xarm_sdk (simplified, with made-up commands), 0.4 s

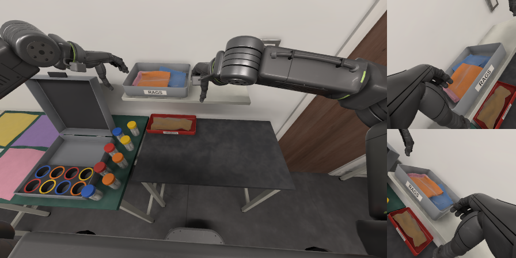R 514 14 437, 19 22 -96, 91 33 26, 70, tips 12 -2 104, 18 81 105, 3 81 105, -10 81 102, -23 79 90. L 548 283 441, 20 -14 -97, -90 36 -24, 68, tips 13 1 104, 18 -80 105, 3 -79 105, -11 -80 102, -24 -81 89. Base. Camera 131 6 709, 63 4 -78, 6 -100 0
right.set_servo_cartesian([514.1, 14.2, 436.9, 165.0, -7.7, 111.8])
right.set_gripper_position(740)
right.move_thumb(12.1, -2.0, 104.2)
right.move_index(17.7, 80.9, 105.1)
right.move_middle(3.0, 80.8, 105.1)
right.move_ring(-10.4, 81.0, 102.2)
right.move_little(-23.0, 79.2, 90.1)
left.set_servo_cartesian([547.9, 283.3, 441.3, -166.1, -3.1, -112.8])
left.set_gripper_position(718)
left.move_thumb(12.7, 1.2, 104.4)
left.move_index(17.5, -79.6, 105.2)
left.move_middle(2.8, -79.5, 105.1)
left.move_ring(-10.7, -80.2, 102.3)
left.move_little(-23.6, -80.7, 89.3)
base.move(0.0, 0.0, 0.0)

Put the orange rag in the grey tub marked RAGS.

right.set_servo_cartesian([480.0, -55.8, 413.6, 163.4, -7.5, 109.3])
right.set_gripper_position(776)
right.move_thumb(13.1, -3.8, 104.2)
right.move_index(17.7, 83.3, 105.1)
right.move_middle(3.0, 82.4, 105.2)
right.move_ring(-10.4, 83.5, 102.2)
right.move_little(-23.0, 83.5, 88.0)
left.set_servo_cartesian([512.4, 282.7, 431.2, -162.1, -4.1, -113.5])
left.set_gripper_position(769)
left.move_thumb(12.6, 2.7, 104.4)
left.move_index(17.5, -82.1, 105.2)
left.move_middle(3.0, -81.8, 105.1)
left.move_ring(-10.7, -82.6, 102.3)
left.move_little(-23.8, -81.3, 88.9)
base.move(-0.1, 0.0, 0.0)
